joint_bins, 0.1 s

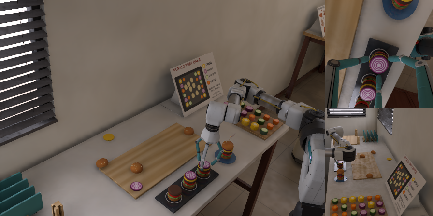R joints 92 39 -79 129 92 -99 -53, 473 -74 77, 0 0 -100, -79 61 0, 59, tips 0 -36 199, 31 18 199, -31 18 199. Torso joints 267. Base. Camera 436 1120 1113, 18 -82 -54, -96 -27 9

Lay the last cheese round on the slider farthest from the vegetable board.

128 128 128 128 128 128 128 92 128 128 128 128 128 128 128 128 128 128 128 128 128
